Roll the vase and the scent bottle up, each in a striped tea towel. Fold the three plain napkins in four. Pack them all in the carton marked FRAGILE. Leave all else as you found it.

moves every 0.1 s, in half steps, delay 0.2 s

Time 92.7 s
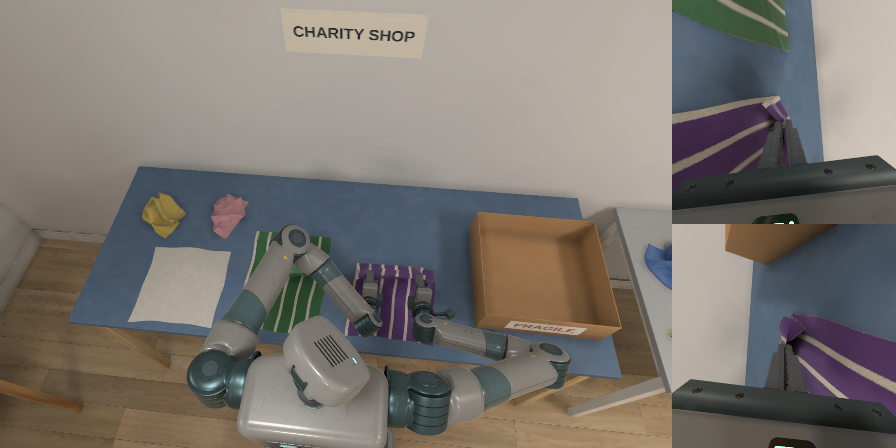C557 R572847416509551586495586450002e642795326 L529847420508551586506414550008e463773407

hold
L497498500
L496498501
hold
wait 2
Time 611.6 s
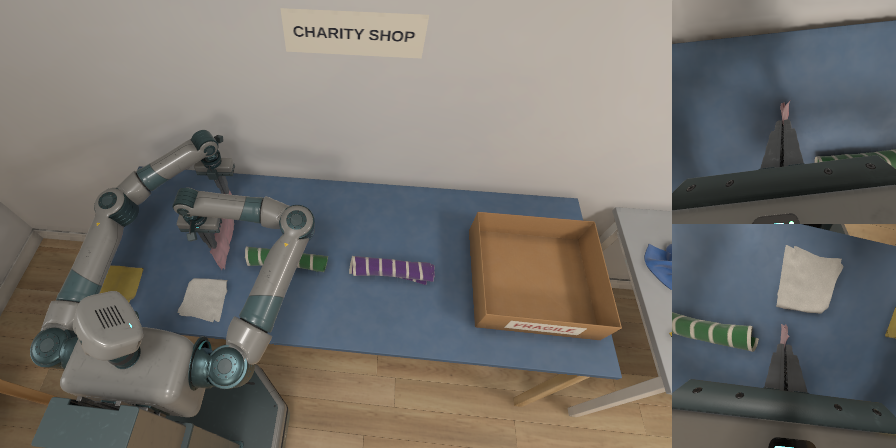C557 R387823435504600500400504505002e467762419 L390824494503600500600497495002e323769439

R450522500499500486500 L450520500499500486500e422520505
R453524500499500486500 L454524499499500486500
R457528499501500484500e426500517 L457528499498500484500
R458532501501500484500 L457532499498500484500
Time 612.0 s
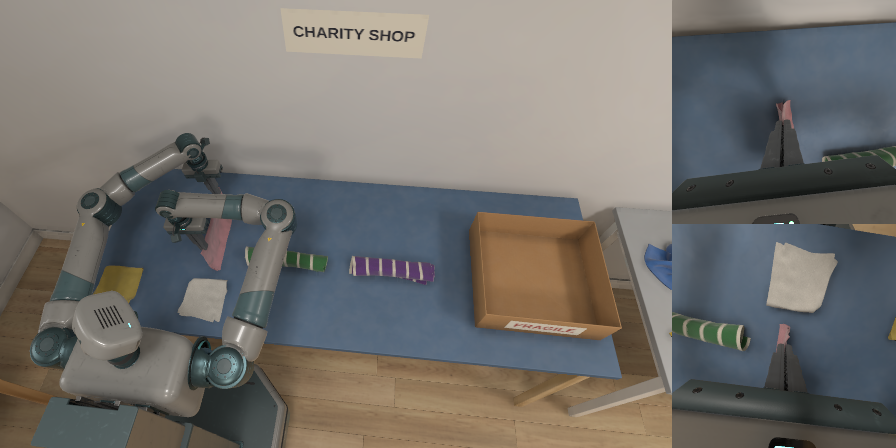C557 R378828435513599499401513504002e453762423 L381828494513599500599487495002e307773440

R460534500500500483500 L459534498500500483500
R460536500500500483500 L459536498500500483500
R462536499500500483500 L460536500500500483500
R460536500501500484500e424504504 L460536500497500482500
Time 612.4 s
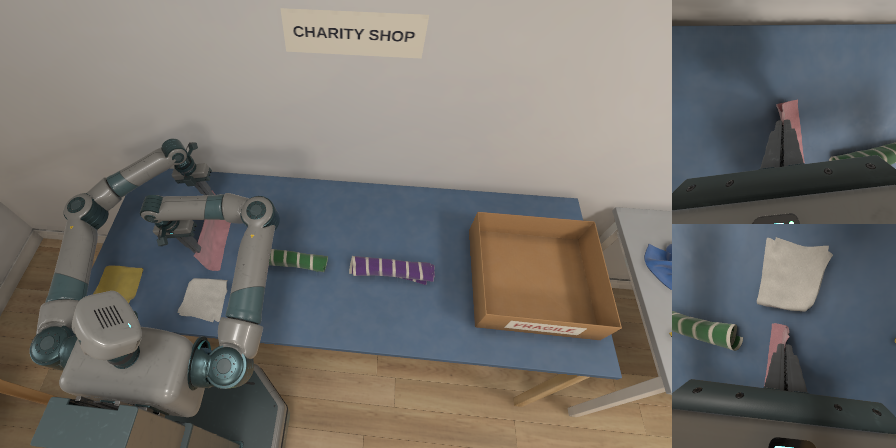C557 R371834436524597499403524504002e438763426 L373834494523597500597477495002e293780440

R462534499501500484500e414490499 L462534499499500481500
R460532500500500483500e412492495 L462532499499500481500
R460532500500500483500 L460532500499500481500
R460532500500500483500 L460532500499500481500
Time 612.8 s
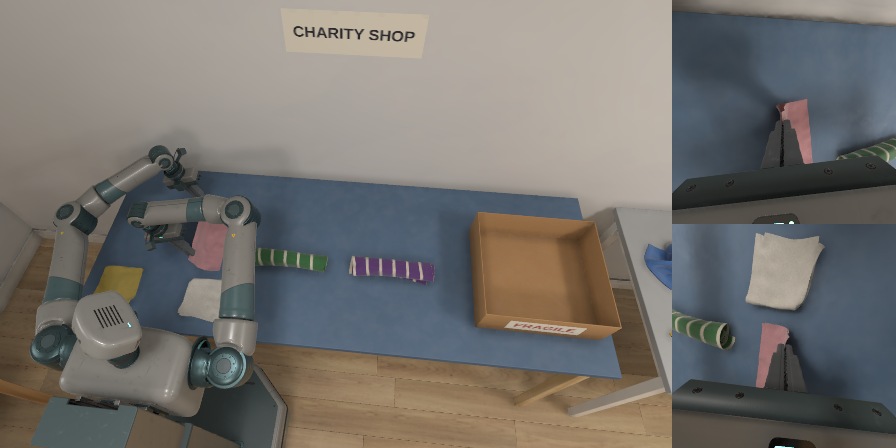C557 R363841436534594498406534504002e423762426 L366841495534594499594466495002e281788437

R461532501500500483500 L460532500499500481500
R460530500501500482500 L460530500499500481500
R460528500501500482500 L460528500500500480500
R459528498501500482500 L458528501501500482500
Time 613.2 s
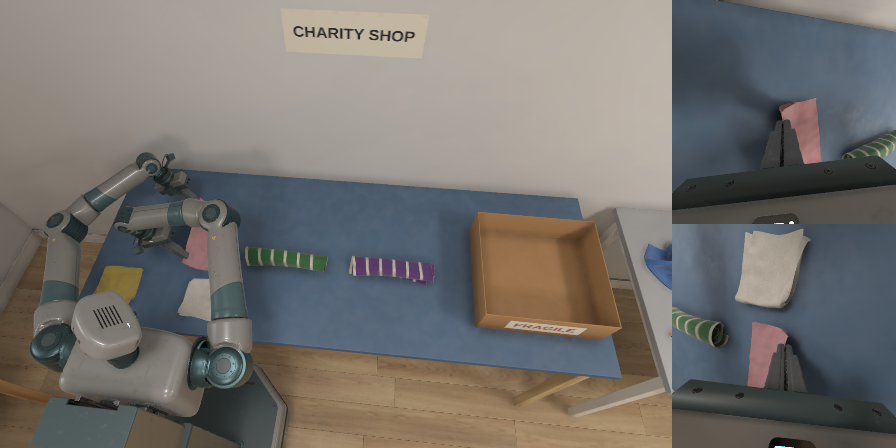C557 R356847436545589497411545504002e407767425 L358847495545589498589455496002e271796433

R460526500500500483500 L460526500500500483500
R462524499499498486500 L462524499499500486500
R470516500500498490500e452564488 L470516500500500490500
R480512500e477588499 L477510499500500493500
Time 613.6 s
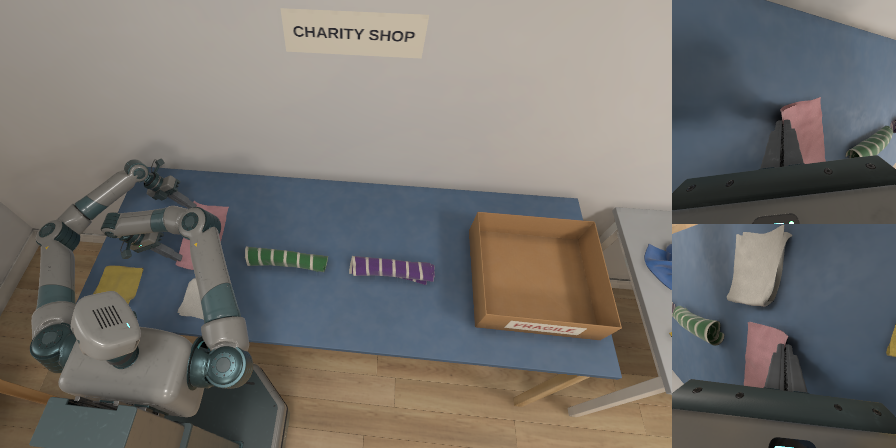C557 R348852437555584497417555504002e391773421 L350852495554584498584445496002e263803429

Re494574502 L489504498
R500504497502500499500
hold
R500498497
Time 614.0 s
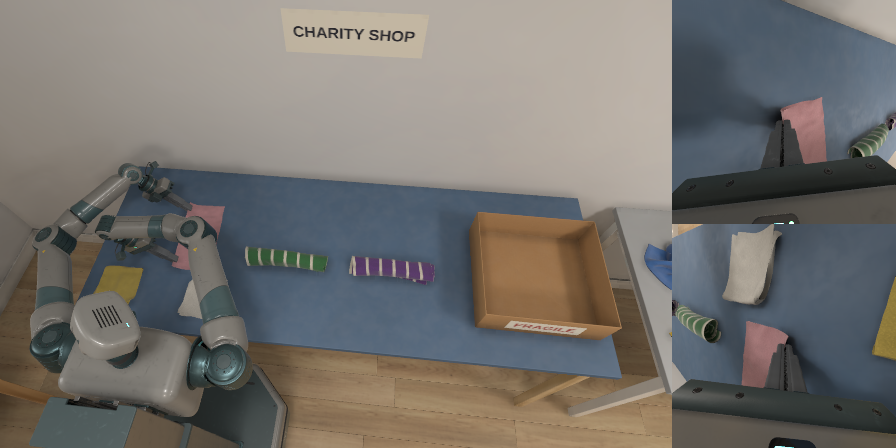C557 R345854437557582497418557504002e389784421 L347854496557582497582443496002e260805427

hold
hold
L503498498
L505498496
L508498497
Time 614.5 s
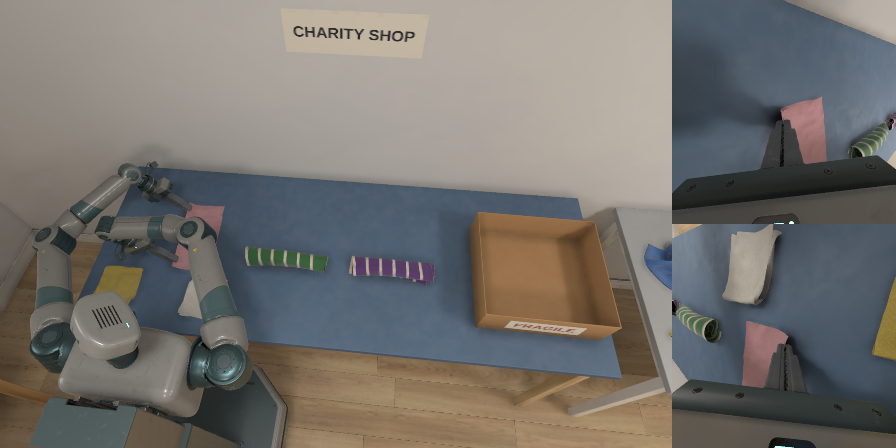C557 R345854437557582498418557504002e389784421 L347854496557582497582443496002e260805427

hold
hold
hold
R502498496500500500520 L502498499500500500520
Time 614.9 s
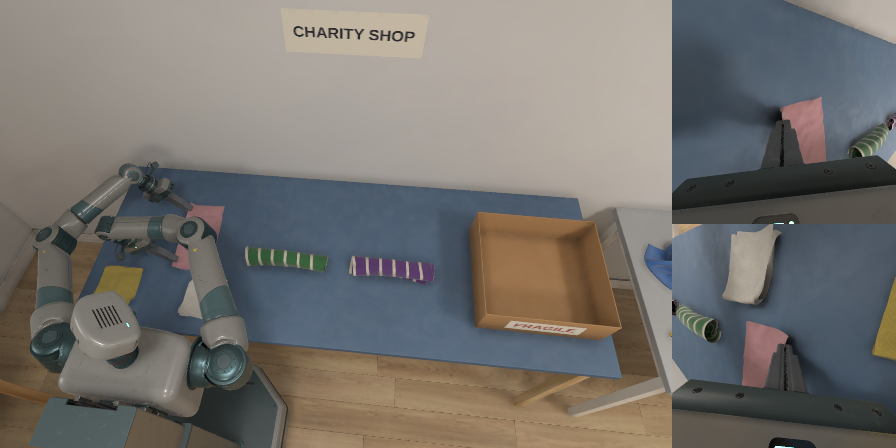C557 R345854437557582498418557504002e389784421 L348854495557582497582443496002e261805427

hold
hold
hold
hold
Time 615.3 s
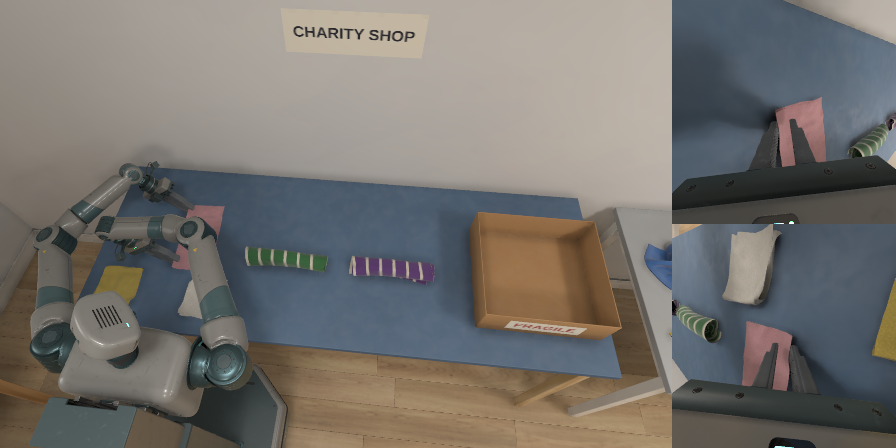C557 R345854437557582497418557504022e389784421 L348854496557582497582443496022e261805427

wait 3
L500496497
hold
hold
L500498497
L500498497
hold
hold
R494494499500500503500 L496492498501500504500
R486486501500500507500 L487484500502500509500
R480472500501500514500 L482472499502498516500e503466508
R480458500499498523503e526458508 L479458498501496522503e508448514
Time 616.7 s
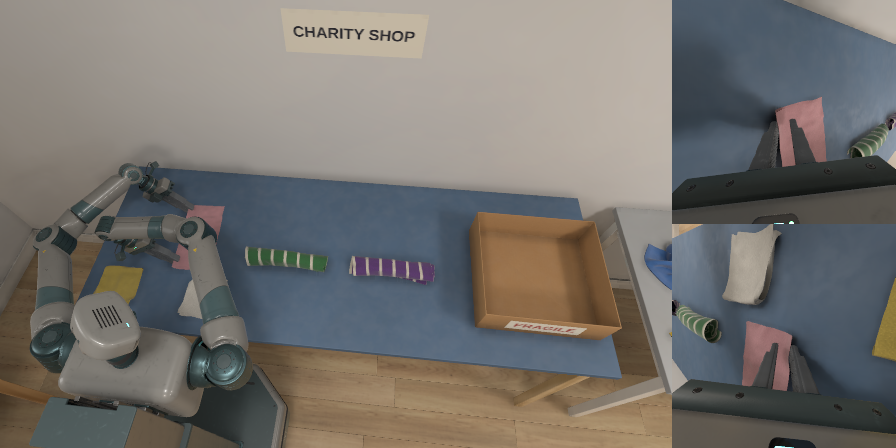C557 R344854437556583497418556504022e389784421 L347854496556583497583444496022e261803428

R492444499499494528500e548428512 L483444497499494528500
R506434498498490531500e568406512 L489432498498492531503
R518434497495488531500e581418512 L493434498497488532500
R526442498494486529504e590446513 L495442496495484531500
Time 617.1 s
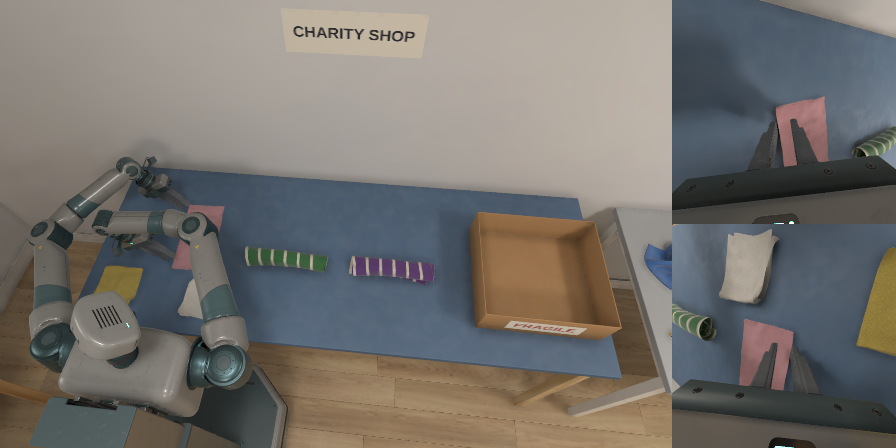C557 R341846437544590498410544502025e396772423 L343846496544590499590456498027e262793430

R534454502493478525500e590470513 L494454495493478525500
R542466506494470519500 L493466490490472517504
R548472512496464515500 L492472486490466513500
R555476514495462514504 L492476479491462512500
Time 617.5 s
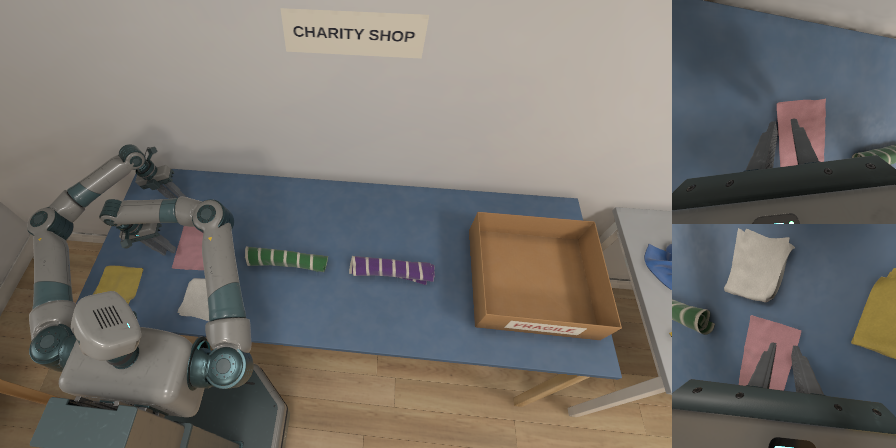C557 R346836438528596500405528490029e413763425 L342836495528596500596472510031e268783432

R561478519495462514500 L494476475491462512500
R565482521494462512500 L493480470491462512504
R565484521496462511500 L492482469490462510500
R561486522496460511504 L492486466490462510503
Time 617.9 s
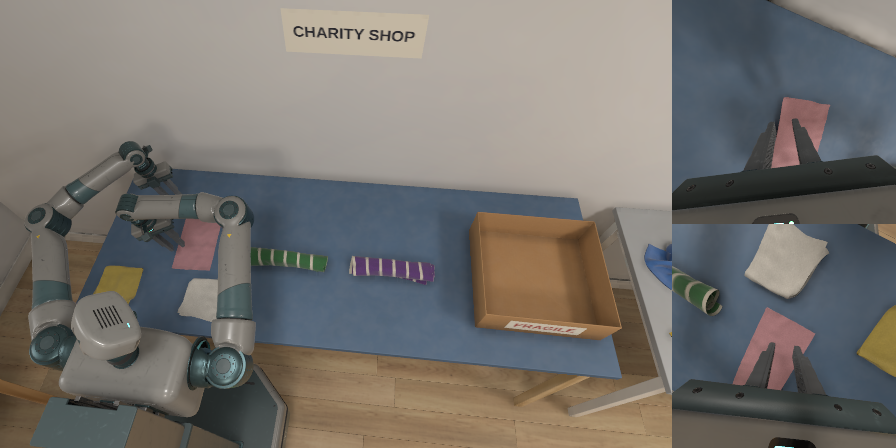C557 R356832441519598503408519466033e429763427 L340832492521598499592480534035e267780432

R554488522497460512500 L492488466490462510500
R549490523497462512500 L495490466490462510500
R541494522497462512500 L498492467490462510500
R531496522497460510505 L502496466492462509504e502486499
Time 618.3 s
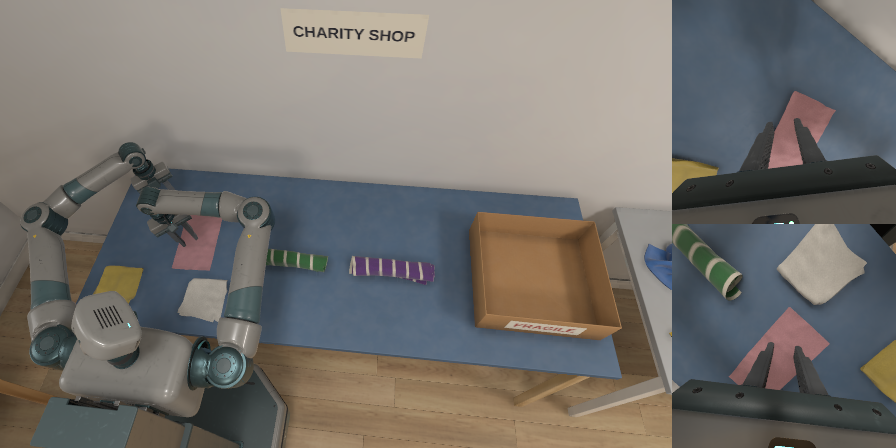C557 R366830445511599504418511444037e444765426 L339830486516599498582488556038e266777431

R523498521499460508500 L505498466494462505500
R517498523499460508500e529510496 L506498468495460504500
R515498524500460507500e529514496 L509498468496460501500
R516500525500460507505e525516497 L512496469496460501505
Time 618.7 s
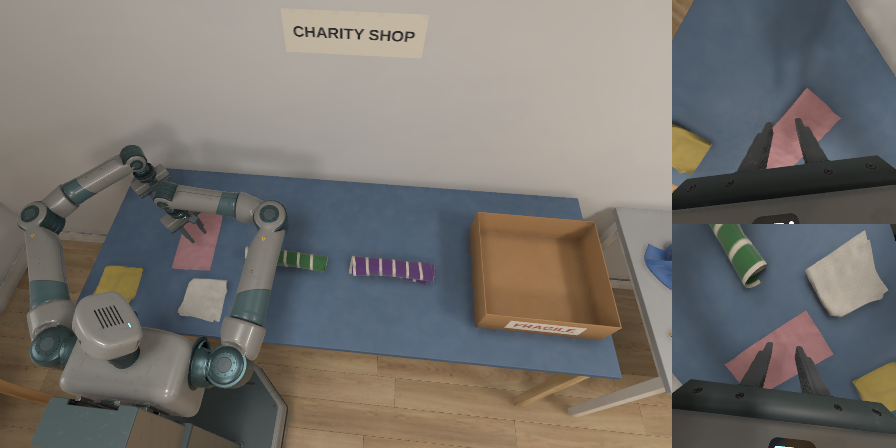C557 R372830450503600504434505425042e452768425 L339830481512599496566495575042e265775430

R515500527502460509500 L513498468496460501500
R513500528502460509500 L515498467497460502500
R510500530502460509500 L518500464498460501500
R508500531500460507504 L519502466497460500504
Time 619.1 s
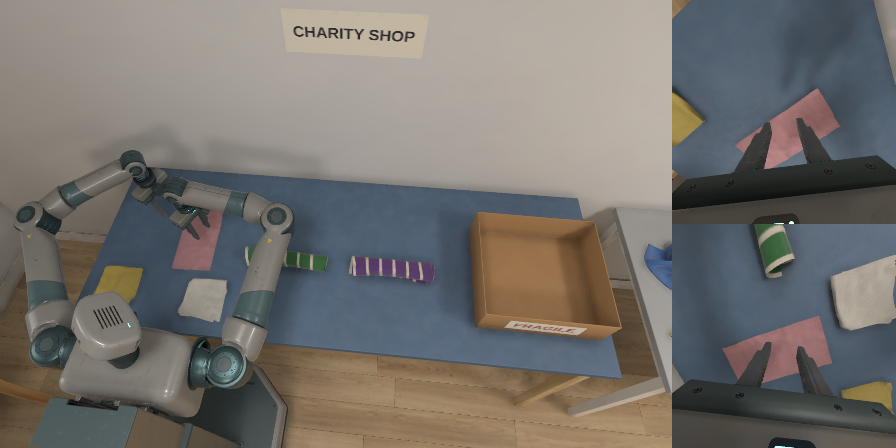C557 R374830454498600504452502412047e455770424 L341830476512599497548497588047e263774430

R505502531500460507500 L519502466496460501500
R501504529500462507500 L521502467496462501500
R501502524500468507500 L519502471497470502500
R499502518501476504500 L515502477498476501500
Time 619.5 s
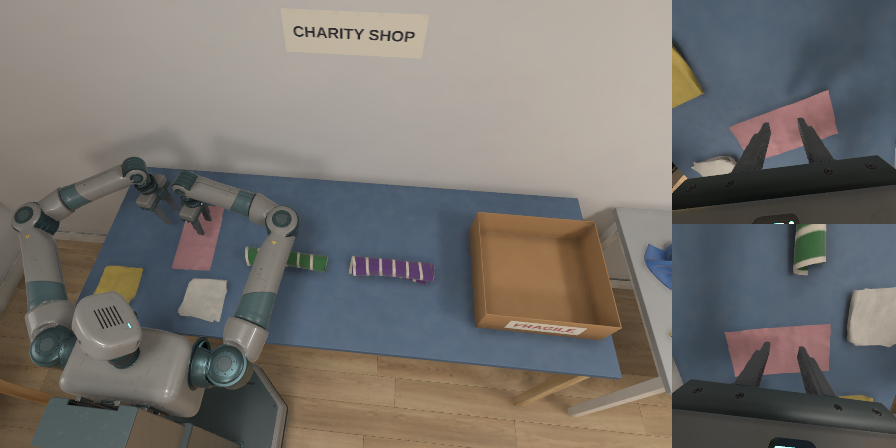C557 R375830461491600502479500402051e458774424 L344830469512599499521499598051e262774429

R500500510502486503500 L508500484
R500500503 L506498491499492498500
R500498500501498502500 L502498496
hold
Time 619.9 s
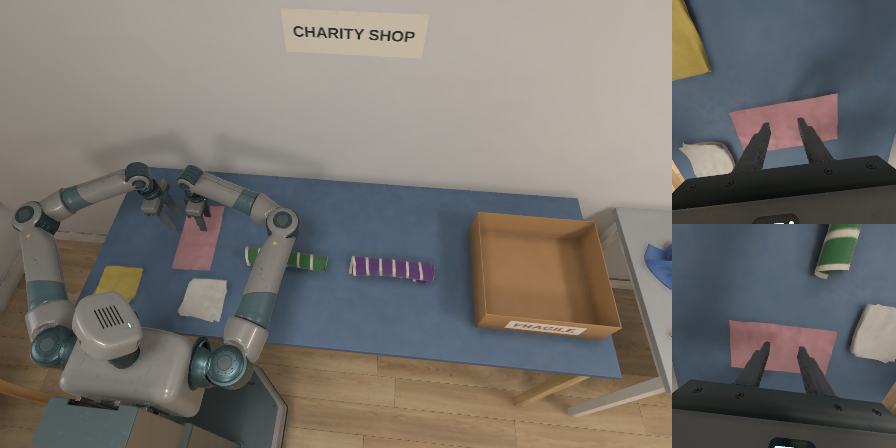C557 R375831464488599501493500400051e458776425 L346831466511599499507500600051e263774429

hold
hold
hold
R502498496
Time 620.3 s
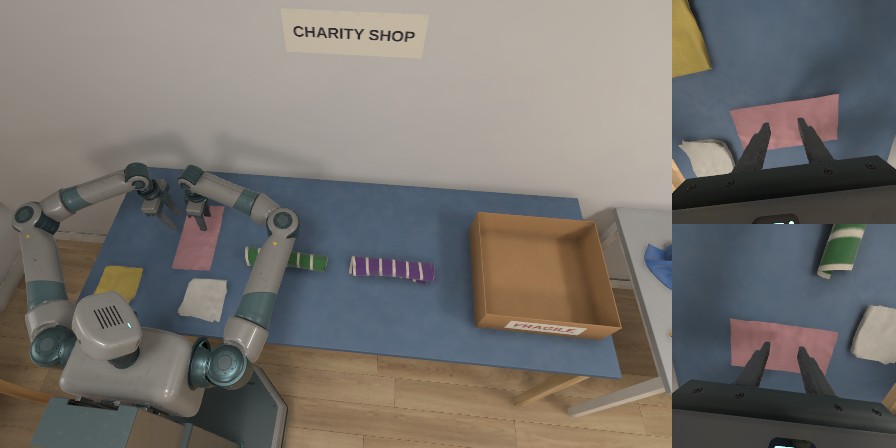C557 R375831464488599501494500400051e458776425 L346831466512599499506500600051e262774429

R505498496
hold
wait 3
R499506498 L503506498
R497516500 L506518498501500502503
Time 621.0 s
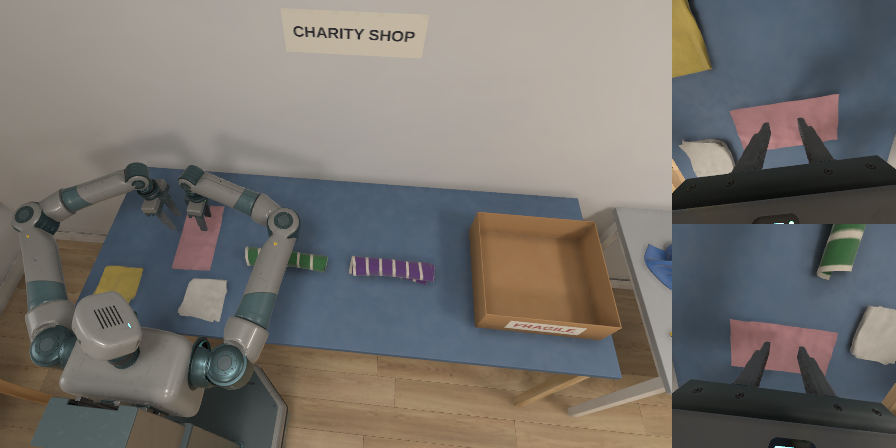C557 R375831464488599501494500400051e458776424 L346831466512599499506500600051e262774429

R494532499 L508532497
R494544499500498500503e492522503 L509544498e508520507
R494554499 L509552498e506522505
R494558499500498500500 L509558498500498500500
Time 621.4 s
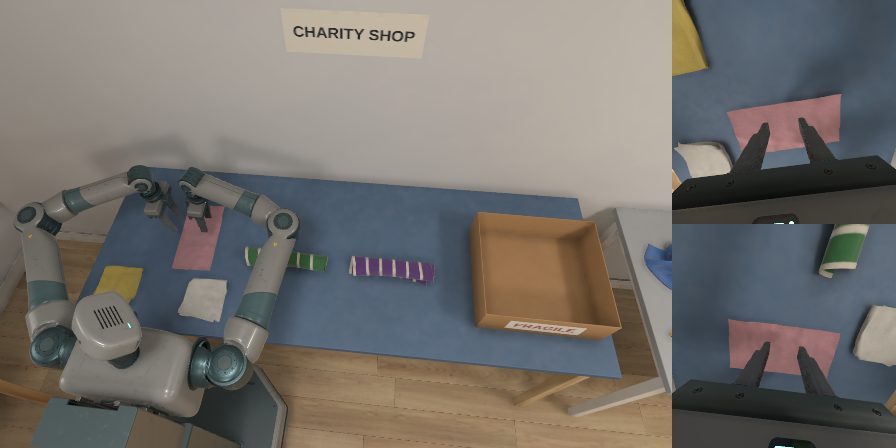C557 R374836465488599501494500400053e457779425 L348836466511599499506500600054e263776430

R494560499 L508562497
R497560500 L506560498
R499558498 L503558498
R502552499 L502552499
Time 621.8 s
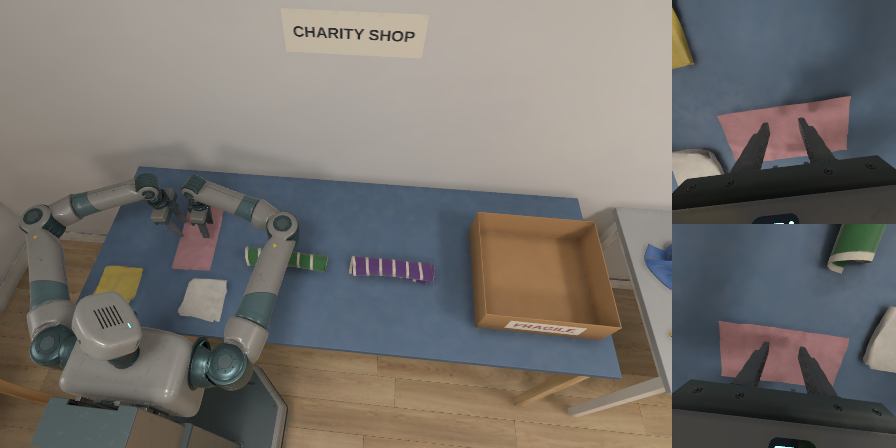C557 R373846465488599500495500400054e457783425 L349846466511599499505500600054e264780431

R500542497 L500542497
R502530499 L500530497
R502518496 L500516497
hold
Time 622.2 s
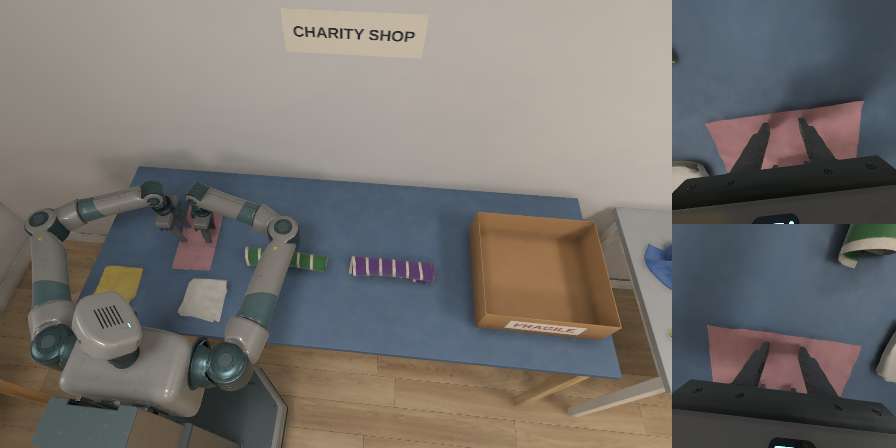C557 R373856465488599500495500400054e457790425 L349856466511599499505500600054e264787431

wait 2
L502498499
R500500500 L502502499
R499502498 L502504499
R499506498 L502506499
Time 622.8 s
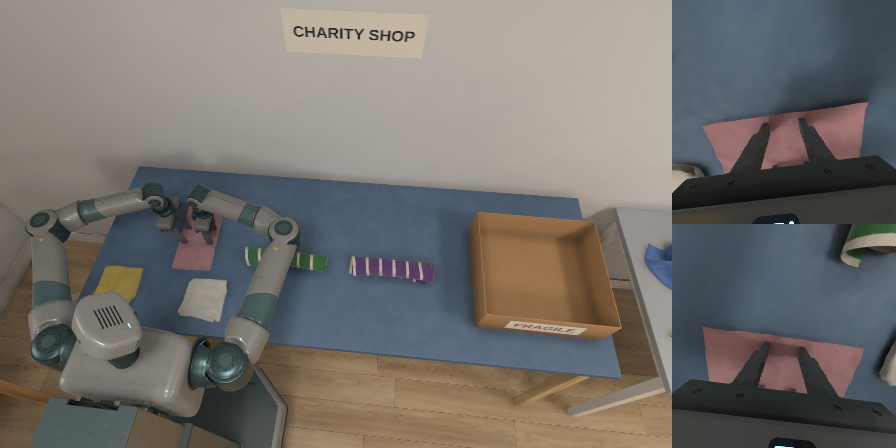C557 R373857465488599501495500400054e457791425 L349857466512599499505500600054e264787431

R500506497500498500486 L502506499500500500490
R500506497 L502506499500500500490
R502506499500500500500 L500506497500500500496
hold
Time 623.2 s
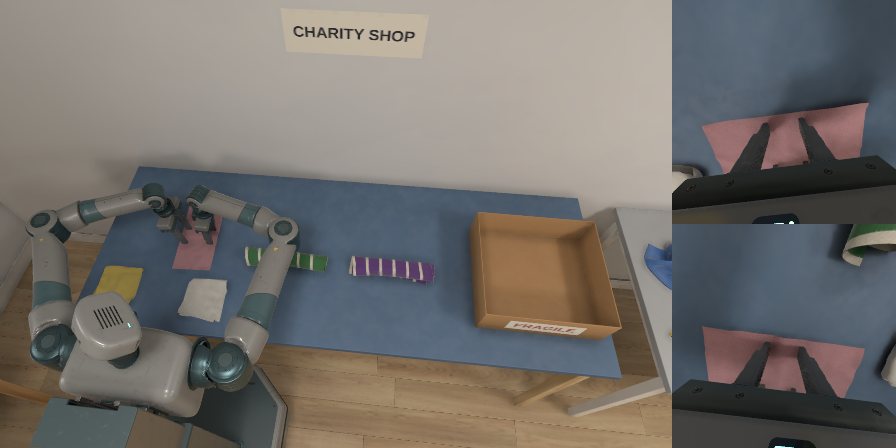C557 R373858465488599501496500400040e457792425 L349858466512599499505500600044e264788431

R502506499500500500490 L500506497500500500490
R502506499500500500490 L500506497500500500490
R500506497500500500496 L502506499500500500497
hold
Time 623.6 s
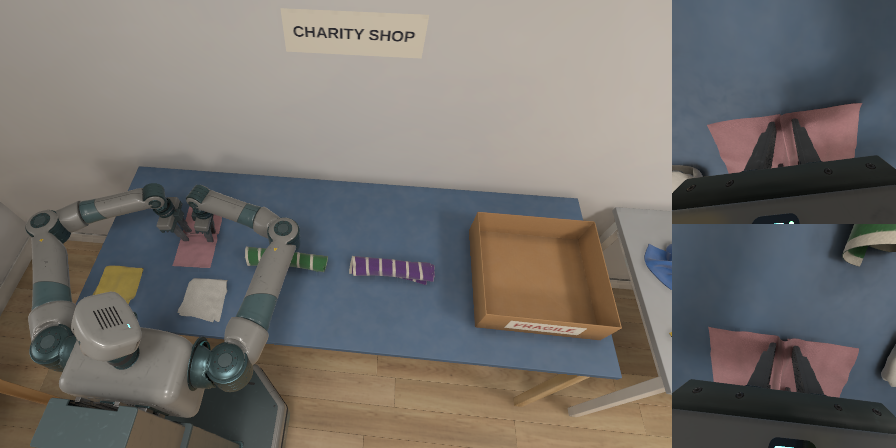C557 R373858465488599501495500400030e457792425 L349858466512599500505500600030e264788431

hold
R502504499
R502504499500500500490 L500506497500500500490
R502506499500500500490 L500506497500500500490
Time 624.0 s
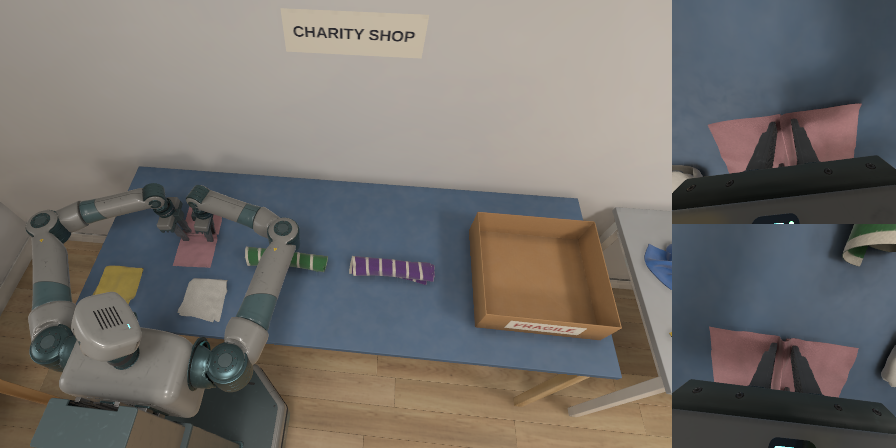C557 R373858465488599501495500400026e456792425 L349858466512599499505500600027e264788431

R502506499500500500497 L500504497500500500496
hold
R500504497498500501493 L499506498500500500493
R500504497500500500493 L499506498500500500493
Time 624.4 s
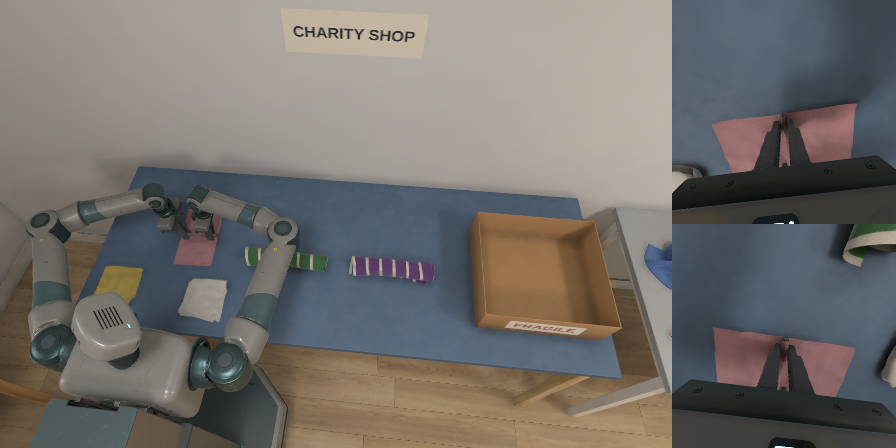C557 R373858465488599501496500400014e456792425 L349858466512599500505500600013e264788431

R500506497500500500495 L499506498500500500495
R502506499500500500495
R502506499
hold
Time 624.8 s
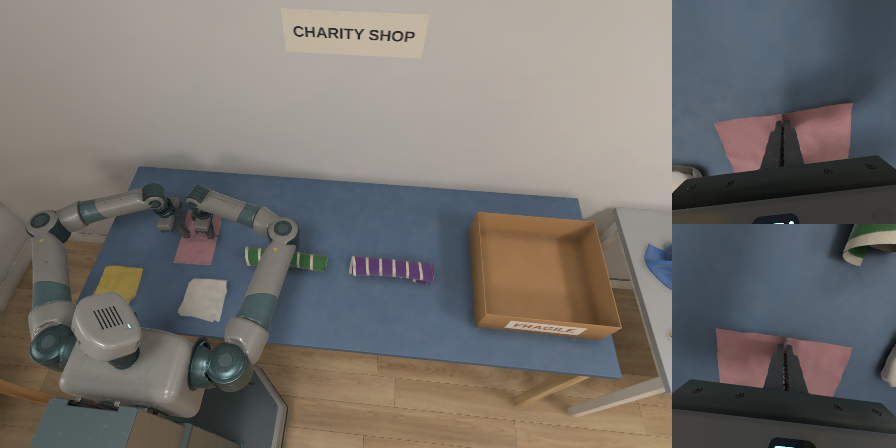C557 R373858465488599501496500400003e456792425 L349858466512599500505500600003e264788431

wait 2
R502500499 L500502497
R502496499 L500498497
R502488499 L500488497
R503478498 L500480497500498500500
R502470496 L500470497
R502468496 L500468497
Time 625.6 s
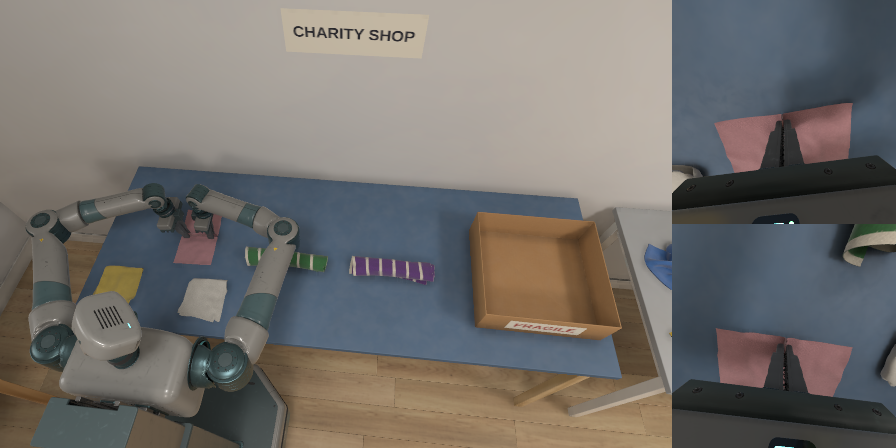C557 R373857465488599500496500400003e456791425 L349857466512599500505500600003e264787431

R502470499 L500470497
R502472499 L500474497
R502478499498502501500 L500478500497500500500
R502484499 L502482499
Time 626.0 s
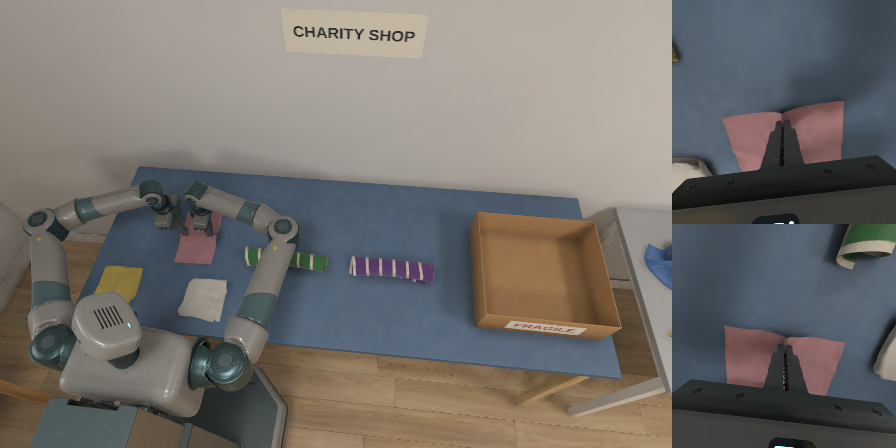C557 R373851465488599501496500400003e456788425 L349852466512599500504500600003e264785431

R502490499 L502488499
hold
hold
hold
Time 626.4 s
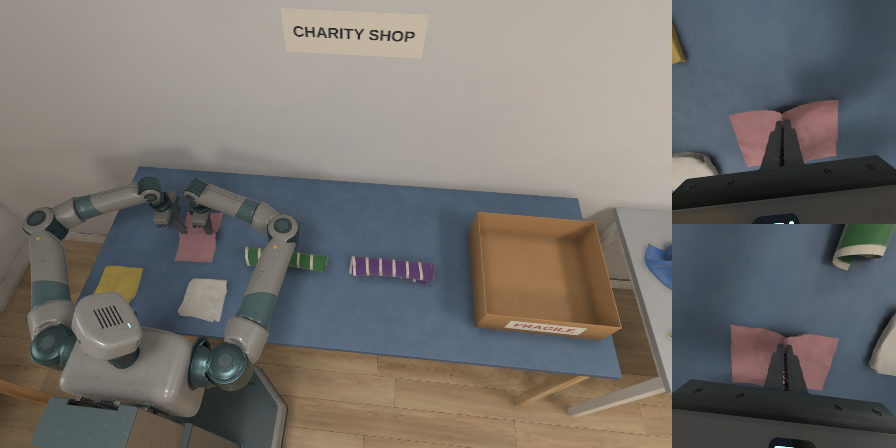C557 R373849465488599500495499400003e456787425 L349849466512599499504501600003e264784431

R500490497 L500490497
R502480496 L500480497
R502466496 L500466497503500500500
R503456498502498499500 L500456497
R502448499 L500450497
